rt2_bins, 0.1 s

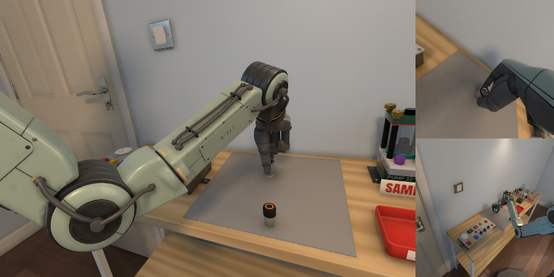R 698 -12 38, 0 0 -100, 91 42 0, 12, tips 19 34 149, 21 78 151, 7 52 89, -13 48 79. Camera 244 -345 333, 57 74 -35, 76 -64 -12

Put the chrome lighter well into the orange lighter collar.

0 128 128 128 128 128 128 255 129 132 127 129 124 127 129 128 126 128 128 126
